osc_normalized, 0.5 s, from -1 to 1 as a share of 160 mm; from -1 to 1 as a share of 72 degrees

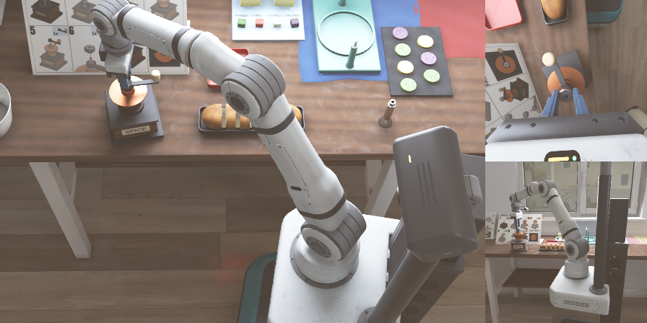R 590 -284 190, 0 0 -100, -7 100 0, 27. Base. Camera 185 652 1533, 6 -49 -87, -99 -16 2

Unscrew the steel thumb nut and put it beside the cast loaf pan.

[-0.002, 0.000, 0.001, 0.007, -0.001, 0.817, 0.99, 0.000, 0.000, 0.000]
